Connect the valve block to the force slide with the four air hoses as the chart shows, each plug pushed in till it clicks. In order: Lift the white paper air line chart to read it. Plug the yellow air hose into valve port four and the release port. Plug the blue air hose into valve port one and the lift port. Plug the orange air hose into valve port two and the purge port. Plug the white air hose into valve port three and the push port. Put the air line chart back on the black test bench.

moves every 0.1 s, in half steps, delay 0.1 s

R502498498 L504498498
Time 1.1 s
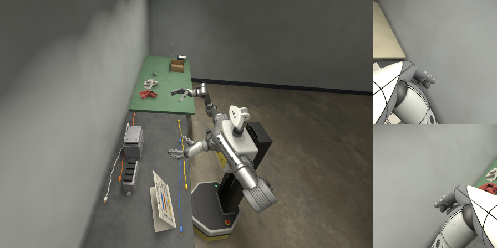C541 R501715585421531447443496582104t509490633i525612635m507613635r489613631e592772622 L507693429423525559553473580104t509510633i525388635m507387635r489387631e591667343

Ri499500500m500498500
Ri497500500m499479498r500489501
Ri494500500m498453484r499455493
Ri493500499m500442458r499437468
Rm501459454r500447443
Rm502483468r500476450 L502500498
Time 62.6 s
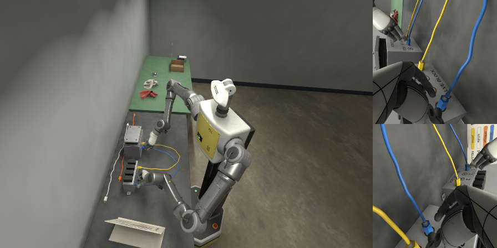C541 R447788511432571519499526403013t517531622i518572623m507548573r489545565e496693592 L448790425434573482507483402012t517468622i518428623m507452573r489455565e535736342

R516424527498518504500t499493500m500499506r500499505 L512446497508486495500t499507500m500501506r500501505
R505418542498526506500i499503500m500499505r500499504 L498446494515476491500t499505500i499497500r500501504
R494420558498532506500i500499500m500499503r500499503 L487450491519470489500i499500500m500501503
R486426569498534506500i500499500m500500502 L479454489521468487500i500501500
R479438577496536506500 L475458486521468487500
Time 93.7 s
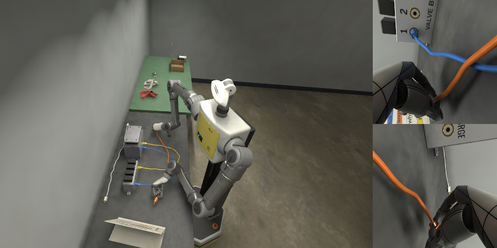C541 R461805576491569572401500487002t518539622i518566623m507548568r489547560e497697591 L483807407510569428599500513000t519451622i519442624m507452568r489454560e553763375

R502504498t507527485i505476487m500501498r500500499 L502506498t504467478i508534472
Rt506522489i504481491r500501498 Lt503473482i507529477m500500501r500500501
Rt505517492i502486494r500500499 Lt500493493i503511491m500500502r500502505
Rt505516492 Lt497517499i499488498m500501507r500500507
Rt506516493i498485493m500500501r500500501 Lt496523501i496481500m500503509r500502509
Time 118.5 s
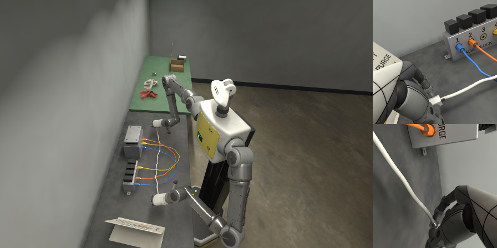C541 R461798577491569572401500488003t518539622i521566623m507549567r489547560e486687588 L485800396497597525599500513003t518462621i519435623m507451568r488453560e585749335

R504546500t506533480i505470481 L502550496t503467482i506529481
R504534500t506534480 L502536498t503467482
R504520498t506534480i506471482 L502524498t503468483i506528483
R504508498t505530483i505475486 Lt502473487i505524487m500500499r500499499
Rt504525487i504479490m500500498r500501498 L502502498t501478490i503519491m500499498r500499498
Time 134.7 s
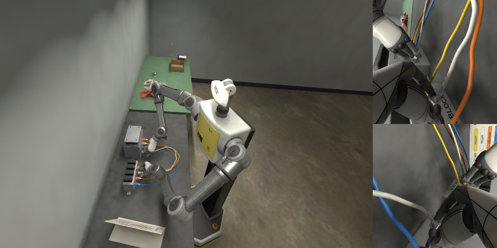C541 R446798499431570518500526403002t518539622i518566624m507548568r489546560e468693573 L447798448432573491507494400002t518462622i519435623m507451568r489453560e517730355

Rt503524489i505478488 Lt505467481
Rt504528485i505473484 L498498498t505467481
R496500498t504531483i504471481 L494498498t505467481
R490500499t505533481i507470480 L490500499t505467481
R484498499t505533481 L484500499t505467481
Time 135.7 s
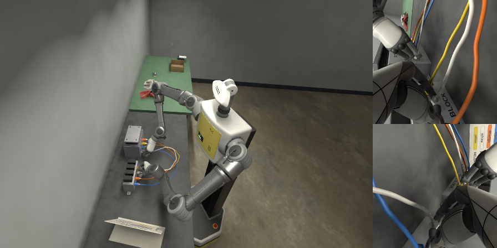C541 R444798499431570518501526403002t518539621i519566623m507548568r489546560e468692573 L445798449432573491507494400002t518462622i519435623m507451568r489453560e516729356

Rt504532483i507469479 L472502498t504466482
Rt504532483 Lt504466481
Rt504533482 Lt504466481
Rt504533483 Lt504466481
R484500501t504533483 L478504497t504466482
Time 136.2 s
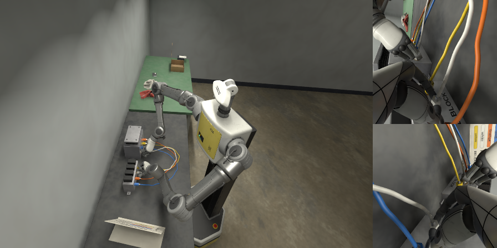C541 R443798499431570518501526403002t518539621i519566623m507548568r489546560e467692572 L445798449432573491506494400003t518462622i519435623m507451568r489453560e516728356

R492500501t504533483 L488504497t504466482
R502498500t504532482 L500504498t503473487i504525485
R506498500t504532482 L502504498t501491497i501509496
R510498501t504532482 L502502498t500501500i500499500
R508498501t504533482 L510502499498500504500
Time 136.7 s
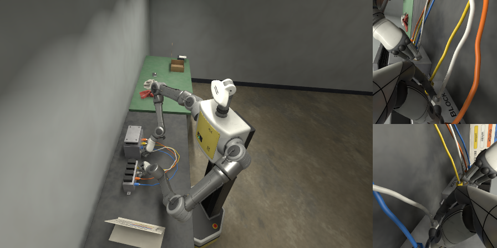C541 R443798499431570519500526403002t518539622i519566623m507548568r489546560e468693573 L445798449432573491506494400004t517463622i519435623m507451568r489453560e516729355

R504498500t503530485i506472482 L516502499500500506500t500501500
Rt503529485 L522502499500500506500i500499500
Rt503524488i505477486m500501499r500501499 L522502499500500506500t500503500i500497500
Rt503527487i505475485 Lt500502499
Rt503530484i506472482
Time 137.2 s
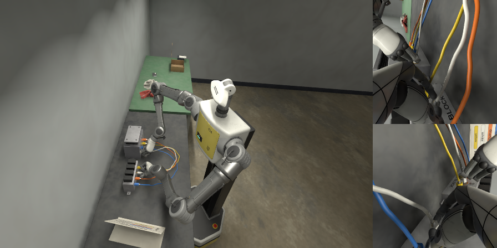C541 R443798499431570518500526403003t518539622i519566623m507549567r489547560e468693573 L448798449429570491506493400008t517466622i519432623m507451568r489453560e520733355

Rt504533481i507470479 L504498500500500502500t500502500m500501505r500502505
R504498500t504533481m500499501r500499501 L504498500t500496501i499503501m500502513r500504511
Rt504533481 Li499504501r500503510
R504498500t504533481 Lt501495500i500504500
Rt504533481 Li501506500
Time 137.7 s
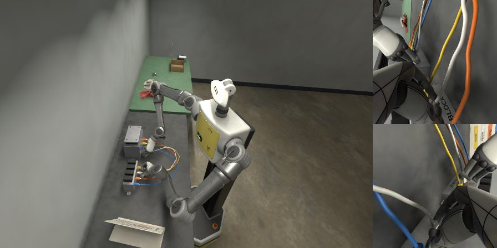C541 R443798499431570518500526403002t518539622i519566623m507548568r489546560e468692573 L448798449428569491507493400004t517464623i518434624m507454580r489457571e521734355

Rt504533481 Lt501494498i501506498m500499500
Rt504533481 Lt501485494i502514493m500500497r500500497
Rt504533481 Lt503478490i504519488m500500496
Rt504533481 Lt503477490r500500497
Rt504533481 L500498500t502481493i503516492m500500497r500500497
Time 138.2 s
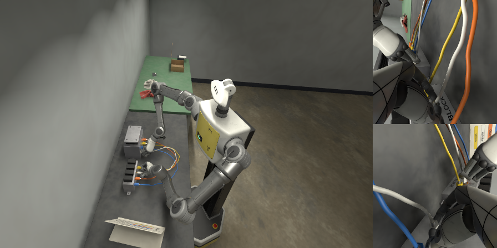C541 R443798499431570518500526403002t518539622i519566623m507548568r489546560e468692573 L449798449428569491507493400002t517463623i519436624m507453577r489457568e521734355

Rt504533481 L494498500t502481493m500500497r500500497
Rt504533481 L490498499t502480491i503517490m500500497r500500497
Rt504533481 L484498497t503476489i505521488m500500497r500499497
Rt504532481 L480498497t503473487i505523485m500500497r500499497
Rt504532481i507469479 L476498496t504470485i506526483m500500497r500499497
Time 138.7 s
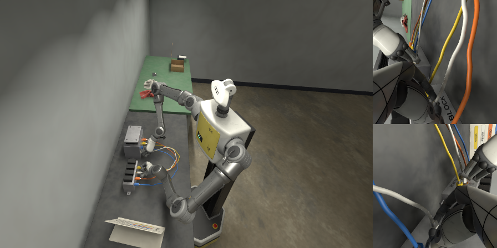C541 R443798499431570518500526403002t518539622i519566623m507548568r489546560e468692573 L448798449428569491506493400002t517463622i519436624m507453572r489456564e520733355

Rt504532481 L474498496t504467483i506529480m500500497
Rt504532481 L476500496t505463480i507531478m500499497r500499498
Rt504532481 L480500497t505463480
Rt504532481 Lt505463480m500499499r500498499
Rt504532481 Lt505463480m500499499
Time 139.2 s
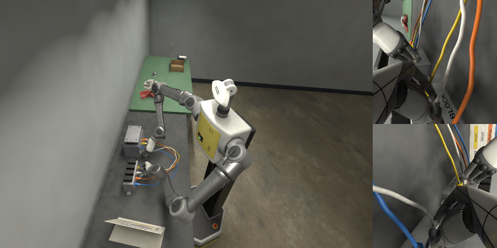C541 R443798499431570519500526403002t518539622i519566623m507548568r489546560e468692573 L446798449428569491506494400003t517464622i520437623m507452568r489453560e519733356

Rt504532481 Lt505463480
Rt504532481 Lt505463480
Rt504532481 L486500497t505463480e490492503
Rt504532481 L498500498t505463480
Rt504532481 L508500499t505463480
Rt503530483i506471481 L512500499t505463480
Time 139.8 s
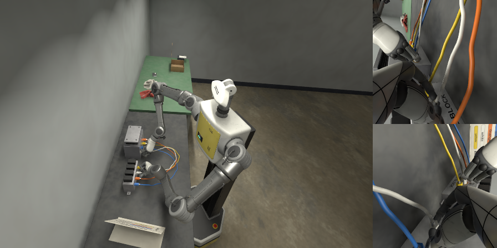C541 R443798499431570518500526403002t518539622i519566623m507548568r489546560e468692573 L446798449428569491507493400003t517463623i519437623m507451567r489453560e519732355

Rt503531482i506470480 L514500499t505464480i507531477
Rt504532481i507469479 Lt505464479
Rt504532481 Lt505465479i508532476
Rt503530483i506471481 Lt505465479
Rt503531482 Lt505465479
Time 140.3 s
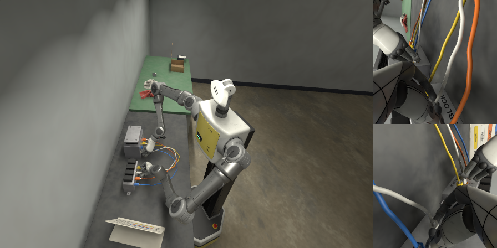C541 R443798499431570518500526403002t518539622i519566623m507548568r489546560e468692573 L447798449428569491507493400002t517462623i519436624m507451567r489453560e520733355

Rt504532481i507469479 Lt505465479
Rt504532481 Lt505465479
Rt502524488i504477487 Lt503474487i505524485
R502498500t500507497i501492497 L506498500t501492497i502508496
R500498500t500499500i499500500 L504498500t500501500i500499500
Ri499501500
Rt500499500i500501500 Lt500501500i499498500
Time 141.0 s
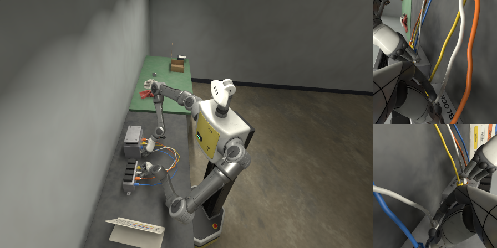C541 R443798499431570518500526403004t518538622i518567623m507548568r489546560e468692573 L448798449428569491507493400003t517463623i519436624m507451567r489453560e520733355

R500492500e492492494 L504490500t500502500
R502488498t500497500i500503500e496492498 L506478498t499504500i499496500
R506482498t499493500i499505500m500499504r500499504e500490502 L512466499t499507499i499493500m500501504r500502504
R512474499t499496500i499502499m500499506r500498505e500482504 L520458499t500501499i500499500m500501506r500501505
R514468499t499495500i499503500m500499506r500499505e502478506 L528446500t500502499i500498500m500500506r500501506
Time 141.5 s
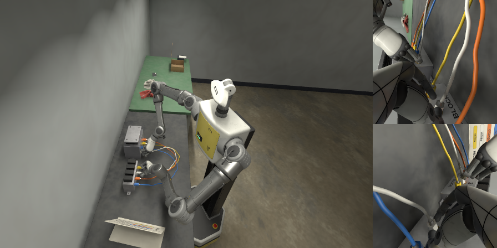C541 R443796499431570519500526403009t517534622i518571624m507548569r489546561e468691573 L449794449428569491506493400010t517467623i518431624m507452568r489454561e519730353

R516464499t499494500i499505500m500500506r500499505 L536438500t500503500i500496500m500500507r500501506
R520460499t498490500i499509500m500500505r500499505 L540428499t499508500i499492500m500500506r500501505
R522456501t498489500i499510502m500500504r500499504 L546420495t499510500i499490500m500501505r500502504
R522452499t498489503i499511505m500500503 L555418491t498511501i498490501r500501502
R522450499t498490506i500510508r500500501 L565424486t498511504i499489505e494458472
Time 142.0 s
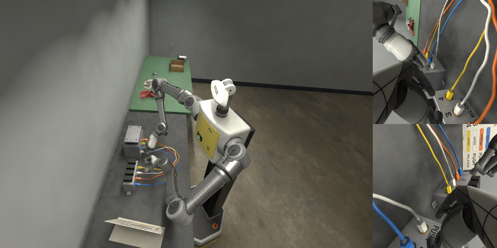C541 R448785499431570519500526403028t515521622i516583625m507547579r489544570e470682577 L459774449428569491506493400023t515476622i517421624m507453579r489456571e516719345

R524452500t498492506i500508507r500500501 L573432483t498511507i500489508
R526454500t499495504i500503503 L575440481t498507506i500493506
R526460500 L571452483t499504503
R522468499t500500501 L561464484
R518478499t500499501i500499500 L545478487
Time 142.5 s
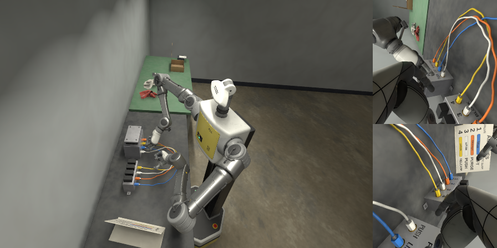C541 R453774499431570518500526403041t513512630i516592632m507547580r489544571e473676580 L476759445428569491506494400041t513488630i516409632m507453580r489457571e518714338

R512486499 L531486490t500501501
R506492500 L516494495
hold
hold
hold
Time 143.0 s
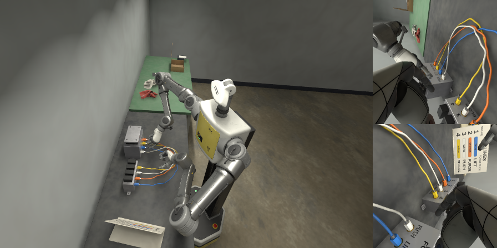C541 R455771500431570519500526403042t512511631i516591632m507547580r489544571e475675581 L483756443428569491506493400042t512489631i516409632m507453580r489457571e520714336

hold
R504498498 Lt500502501i501496502m499500506r500500502
Lt498509503i504492504m498496524r500502516
Lt497515503i506487504m498472547r498489543
Lt497517501i507484501m500446547r498456556
Li503489499m501447528r499430541
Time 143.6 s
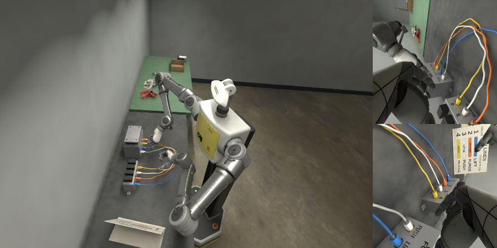C541 R456771500431570519500526403042t512511631i516591632m507547580r489544571e474675581 L483756443428569491507493400068t510502634i521396636m505439619r488454604e520714336

Li503494499r500443516
Lm501482500r502476500
Lt500501500r501492498
hold
L502496496500498500500t501496501i500501500m500503500r500500499
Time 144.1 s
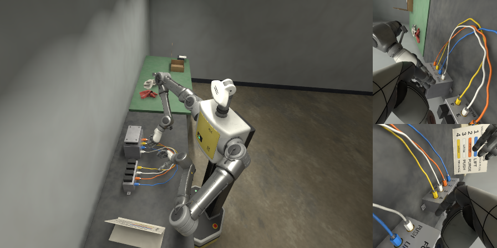C541 R456771500431570519500526403042t512511631i516591632m507547580r489544571e474675581 L483756443428569491506493400104t509510633i525389635m507389635r489389632e520714336

L501492486500496500500t501493501i500504500m500508500r500506500
L498486476500492498500t502490501i500506500m500511500r500510500
L494486472502478496500t502490500i500506499m500511500r500511500e502496494
L494488474502464494500t502491500m500511500r500511500e497516512
L492490471503456492500t501491500i500505499m500511500r500510500e495524522
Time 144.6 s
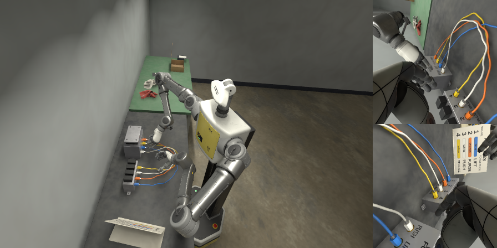C541 R456771499431570519500526403042t512511631i516591632m507547580r489544571e474675581 L482754437433571480522494403079t511496634i524400636m507403635r489402631e521714335

L490488465503452490500t502491500i500507500m500511500r500510500e495522522
L489488459503450492500t502490500i500509500m500511500r500511500e495518520
L487488453501450492500t501491500i500510500m500505500r500511500
L485486447501450492500t501491500i500510500m500505500r500505500
L485486445503450490500t500498500i500510500m500504500r500504500
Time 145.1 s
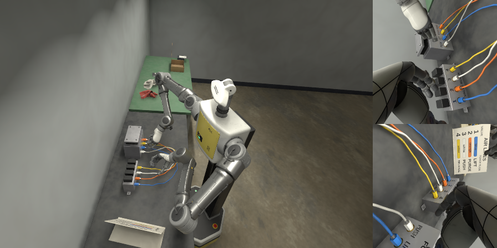C541 R456771500431570519500526403042t512511631i516591632m507547580r489544571e474675581 L479752426452577458558493419054t513484634i524411636m507416635r489417631e520718339

L484488441503450490500t500497500i500505500
L482488439501450492500t500501500i500501500m500501500
L480488435501450492500t501487498i500506499m500503499
L480488433501450492500t500499500i500502500m500501500e500500498
L481488429501450492500t500493499i500505499m500502500e502496494
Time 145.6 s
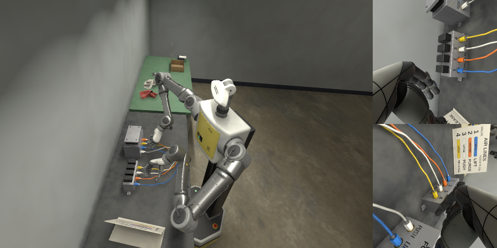C541 R456771500431570519500526403042t512511631i516591632m507547580r489544571e474675581 L474749407485582444589487457037t515474634i524421635m506421635r489419631e522720340

L479488426503450492500t499504500i500498500m500499500e504498494
L479490426503450490500e499482488
L479492426501450490500e486446473
L477490424501452492500e482422467
L477490424503452492500e488426467
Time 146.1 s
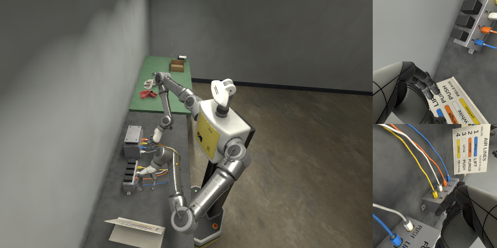C541 R456771500431570519500526403042t512511631i516591632m507547580r489544571e474675581 L470747389515583446598480496042t514478634i524420635m507420635r489419631e521715336

L481492425503450492500e494440474
L481492425503450492500e495446478
L481494427503452492500e497452482
L483494429503452492500e497456486
L482496431503454492500e495456490
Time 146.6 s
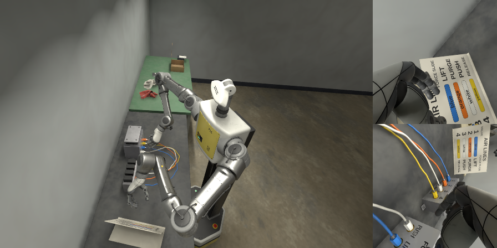C541 R456771500431570519500526403042t512511631i516591632m507547580r489544571e475675581 L464746368547581464585470544042t514478634i524420635m507420635r489419631e520697328

L482498433503454490500e493452492
L484500435503452492500e490450495
L486502437503452492500e488446499
L488502441503452492500e484448505
L489504445503452492500e483456509
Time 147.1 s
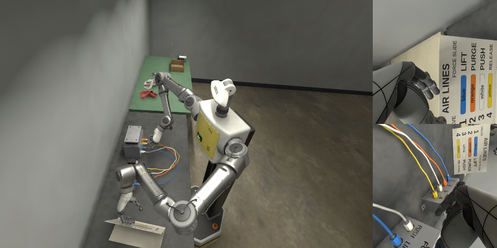C541 R456771500431570519500526403042t512511631i516591632m507547580r489544571e475675581 L460746352565576493554462575042t514478634i524420635m507420635r489419631e517683327

L491506449503452492500e479460515
L493506453502454494500e475462518
L495508460500462494500e481472519
L496512466500470496500e481486519
L498518474500484498500e483494517
